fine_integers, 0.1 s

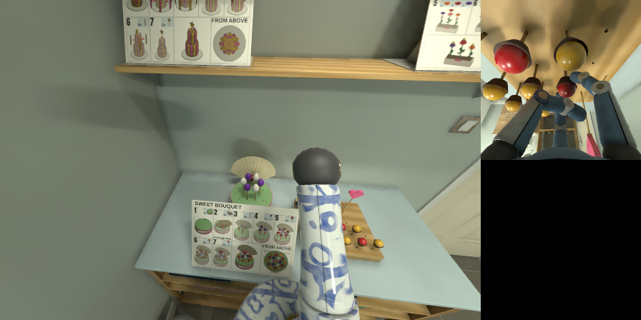R 526 -165 908, 4 -37 -93, 86 -45 22, 36, tips 0 28 103, 23 12 151, -21 11 150. Base. Camera 25 162 1628, 76 10 -64, 12 -99 0
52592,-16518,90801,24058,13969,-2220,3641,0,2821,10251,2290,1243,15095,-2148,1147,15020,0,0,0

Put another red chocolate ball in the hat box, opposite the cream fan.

52613,-16610,91376,24079,13967,-2239,2138,0,2862,10287,1648,1084,14918,-1542,955,14915,-4,-3,0
